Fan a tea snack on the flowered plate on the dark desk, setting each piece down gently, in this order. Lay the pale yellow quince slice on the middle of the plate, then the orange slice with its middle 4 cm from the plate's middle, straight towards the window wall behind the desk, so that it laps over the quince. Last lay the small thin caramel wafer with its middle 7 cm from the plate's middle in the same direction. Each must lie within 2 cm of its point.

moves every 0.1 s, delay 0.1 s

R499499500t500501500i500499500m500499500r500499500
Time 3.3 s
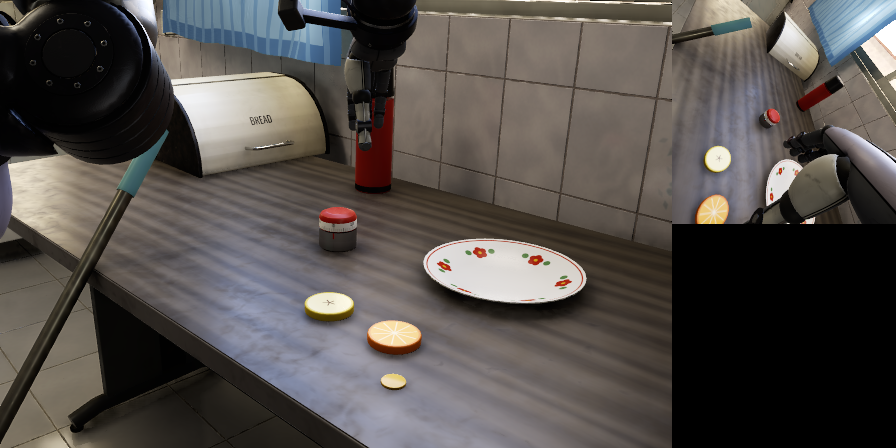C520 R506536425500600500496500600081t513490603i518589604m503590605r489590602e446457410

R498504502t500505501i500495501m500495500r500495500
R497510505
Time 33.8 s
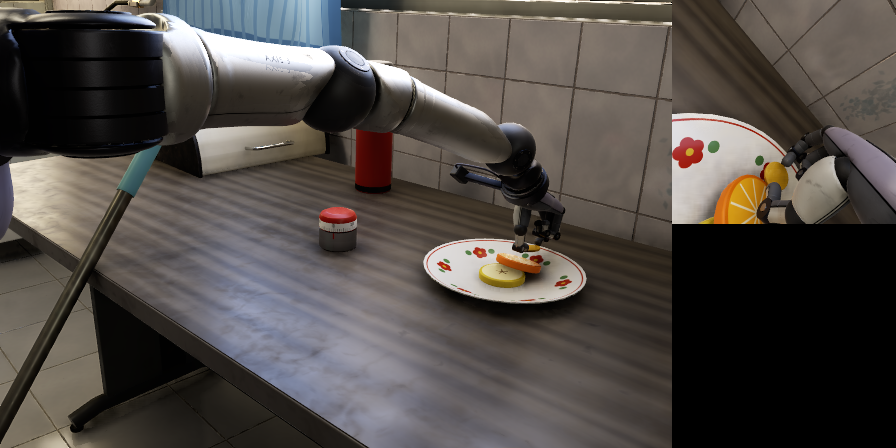C520 R575594484502600501578498562013t514521591i515556591m505537554r491535549e498526428

R499504499
hold
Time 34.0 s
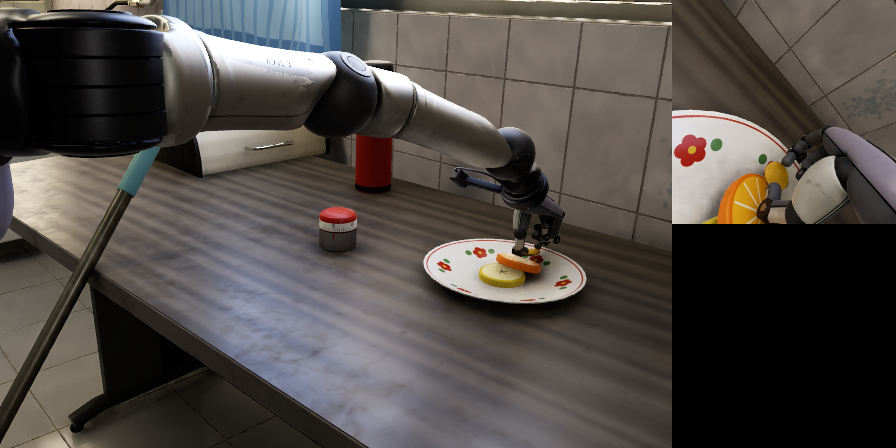C520 R575595484502600501578498562013t514521591i515556591m505537554r491535549e499527427

hold
hold
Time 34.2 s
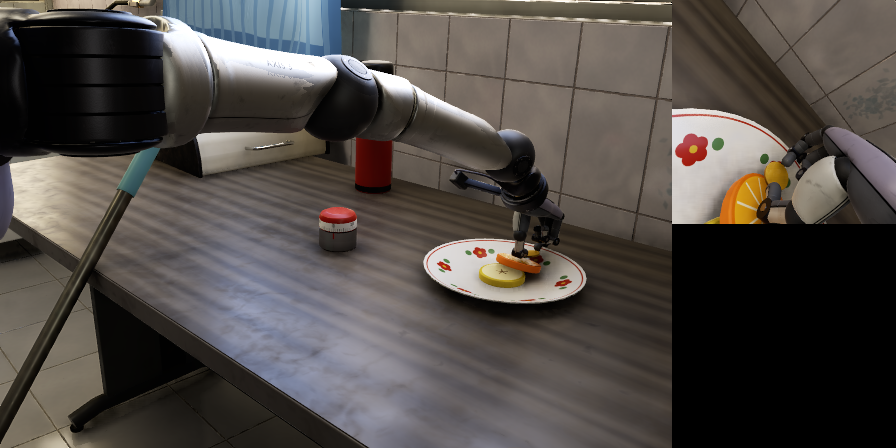C520 R575596484502600501578498562013t514521591i515556591m505537554r491535549e499527427

hold
Rt500501499i500497499
Rt499500500i500499500
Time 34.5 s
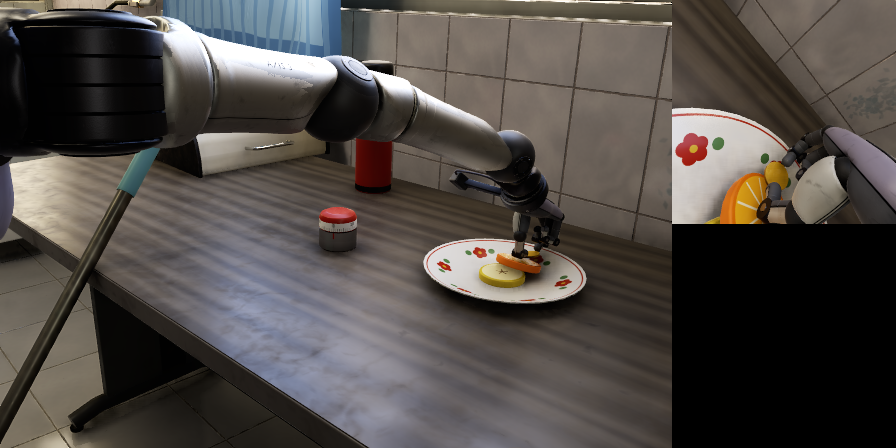C520 R575596484502600501578498562013t514521591i515556591m505537554r491535549e499528427

Rt500498500i500502500
Rt500497500i500503500
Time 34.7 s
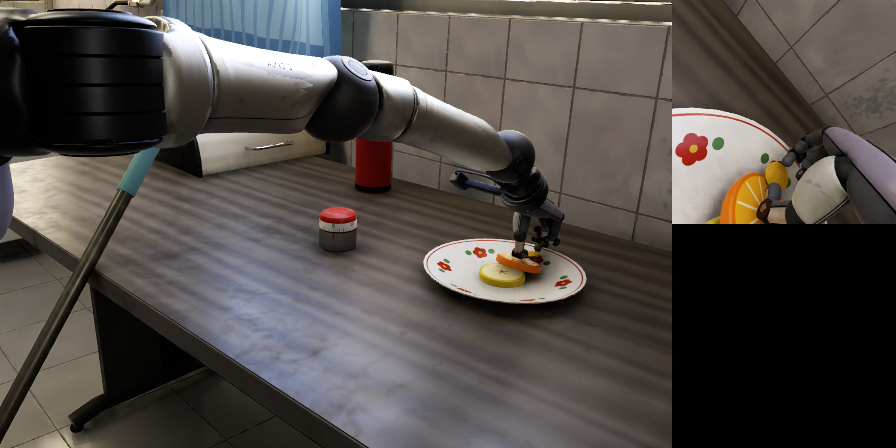C520 R575596484502600501578498562013t514521591i515556591m505537554r491535549e499528427

Rt500496500i500505500m500500501r500500501
Ri499504500m500499504r500499503
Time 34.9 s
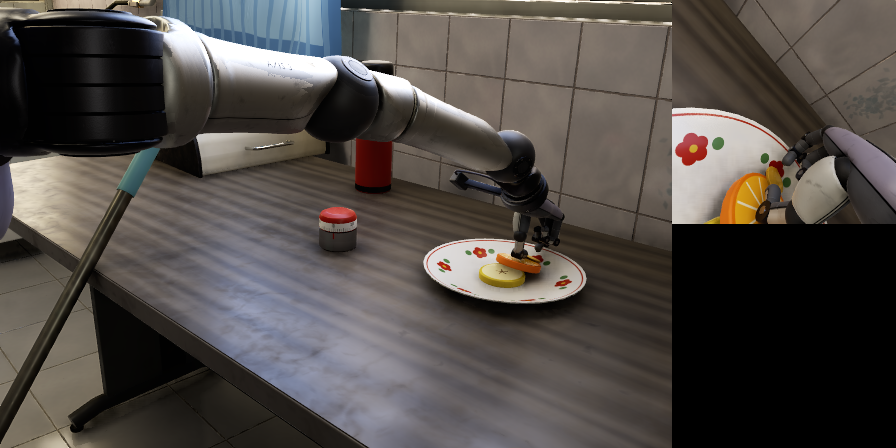C520 R575596484502600501578498562017t514518591i514559591m505537554r491535549e499528427

Rm500500505r500499504
Rm500500504
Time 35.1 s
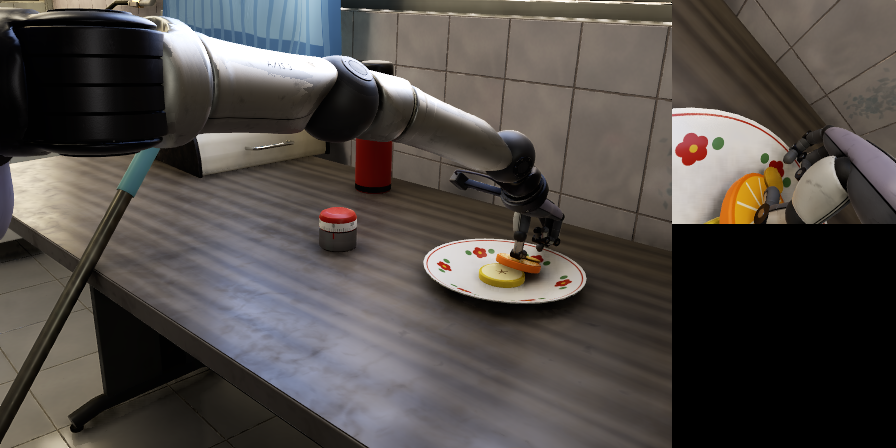C520 R575596484502600501578498562019t514517591i514561591m505537557r491534552e499527427

R499494499m500500502
R499485499
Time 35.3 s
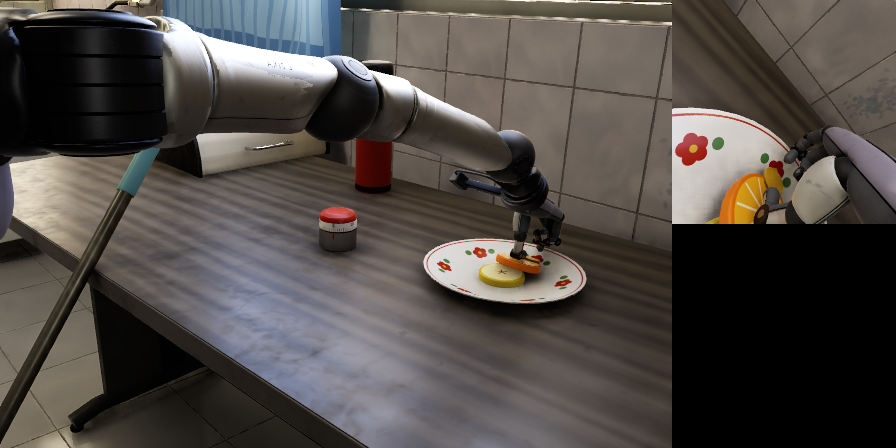C520 R575596484502600501578498562020t514517591i514561591m505537559r491534553e499527427

R496473496m500500501r500500501
R489461491500500501500m500500502r500500502
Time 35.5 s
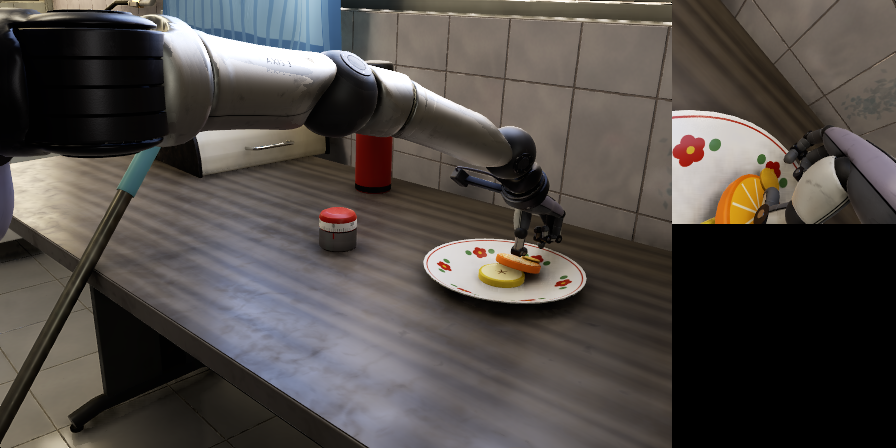C520 R575592483502600501578498562020t514517591i514561591m505537560r491534553e498524429

R479457482m500500502
R470461473499500501500m500500502e475426509
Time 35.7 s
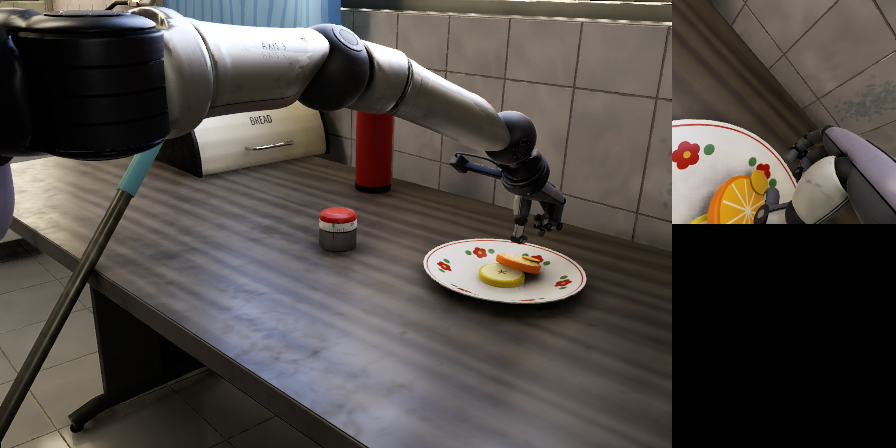C520 R572586482501600502578498562020t514517591i514561591m505537561r491534555e494514432

R466471469e478430500
R469480472498500501500e484445495
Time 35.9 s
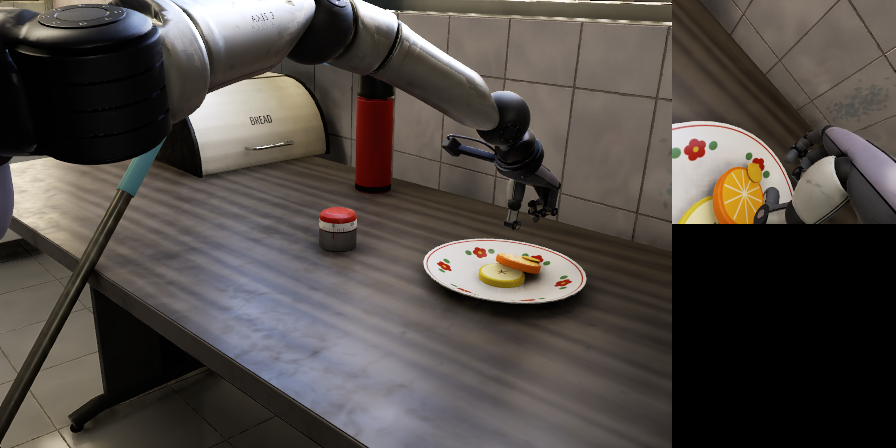C520 R567580477501600501578498562020t514517591i514561591m505537562r491534555e490502432

R477488479
R486493488
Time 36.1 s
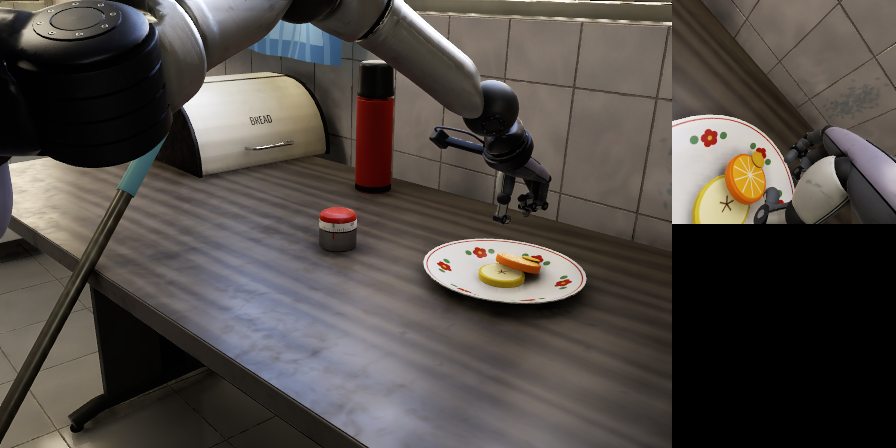C520 R563578473501600501578499562020t514517591i514561591m505537562r491534555e488494431

hold
hold
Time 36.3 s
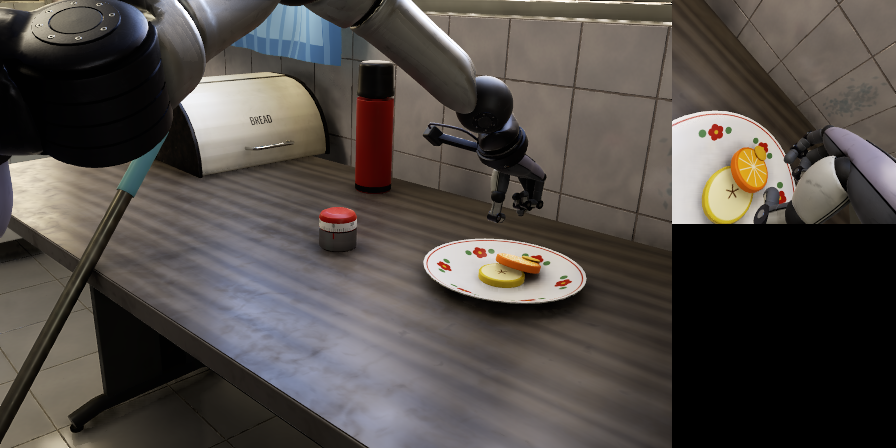C520 R562577472500600500578500562020t514517591i514561591m505537562r491534555e488492431

R499499499
hold
hold
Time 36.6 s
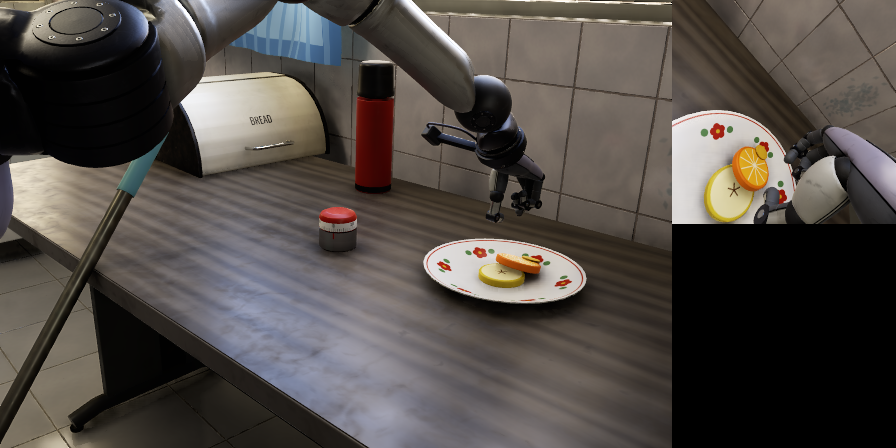C520 R562577472500600500578500562020t514517591i514561591m505537562r491534555e487492431

hold
hold
R500499500
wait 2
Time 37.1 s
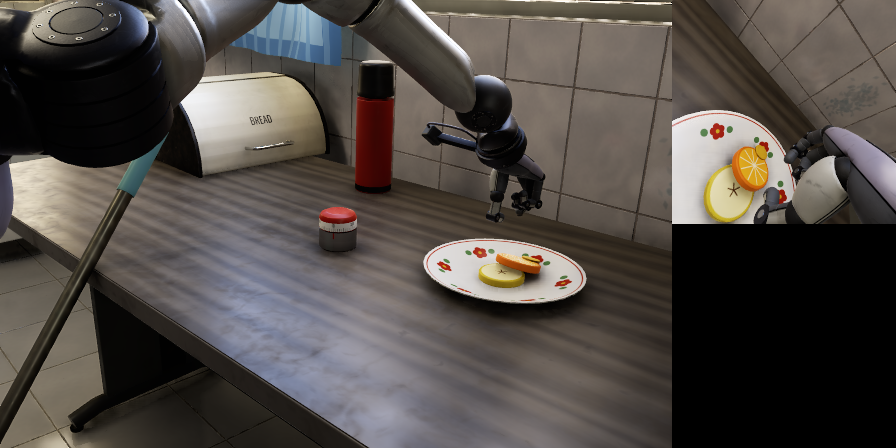C520 R562577472500600500578500562020t514517591i514561591m505537562r491534555e487492431

hold
hold
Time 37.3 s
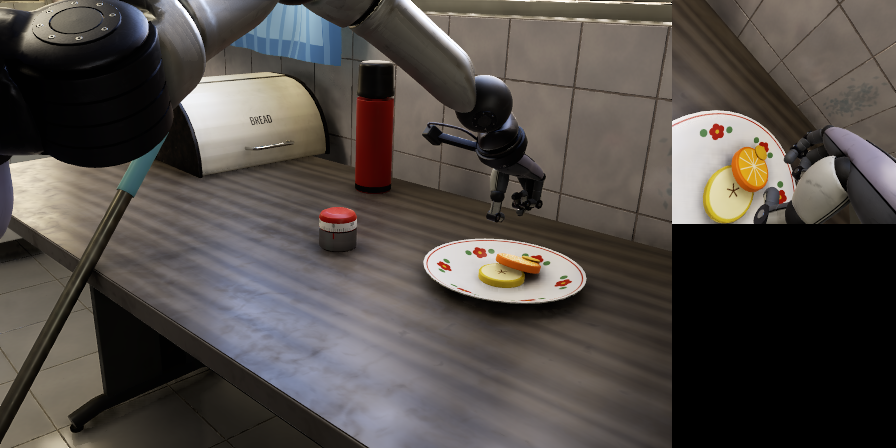C520 R562577472500600500578500562020t514517591i514561591m505537562r491534555e487493431

hold
hold
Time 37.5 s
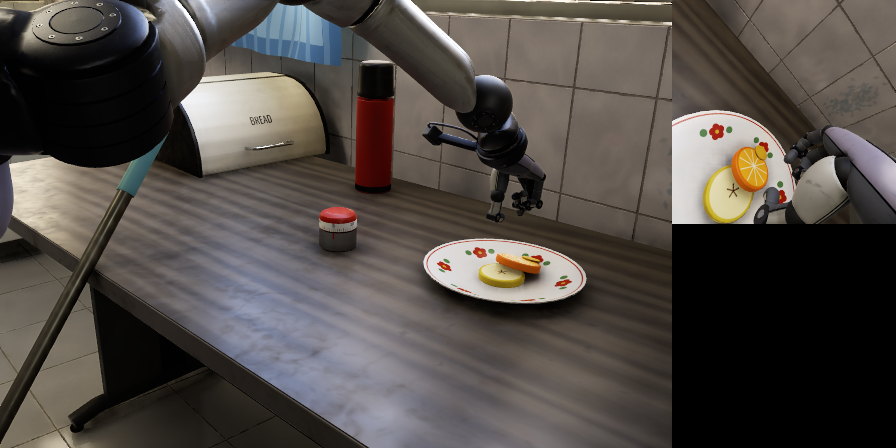C520 R562577472500600500578500562020t514517591i514561591m505537562r491534555e487493431

hold
hold
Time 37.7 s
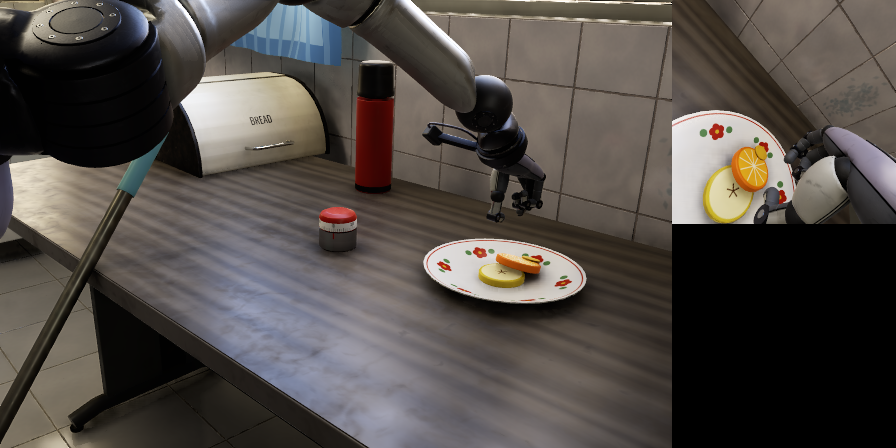C520 R562577472500600500578500562020t514517591i514561591m505537562r491534555e487493431

hold
hold
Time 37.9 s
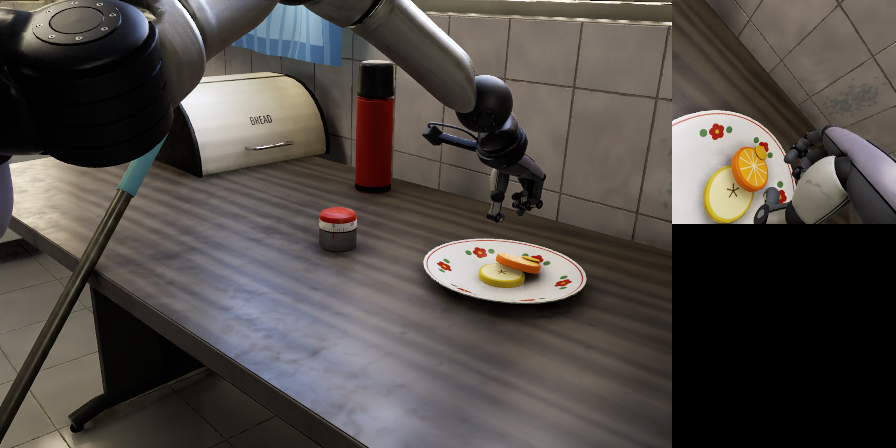C520 R562577472500600500578500562020t514517591i514561591m505537562r491534555e487493431

done
